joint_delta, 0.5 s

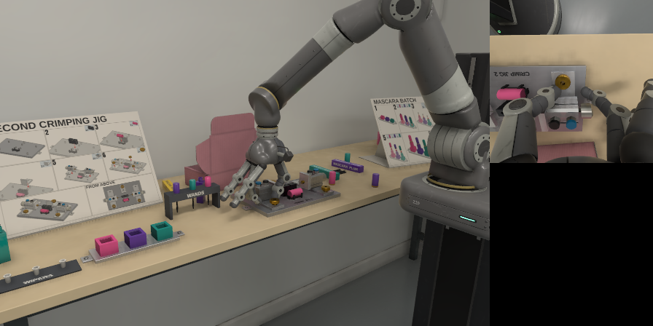R joints 10 29 -46 113 11 58 -82, 388 -361 895, 0 1 -100, 100 -7 0, 36, tips 0 -31 176, 30 125 157, 0 28 178, -30 124 157. Torso joints 689. Base. Camera 1048 453 1283, -56 -78 -27, -81 58 0

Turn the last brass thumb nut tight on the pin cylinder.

R489465477556499468488498t500502500i500499500m500499500r500500501 B500500501
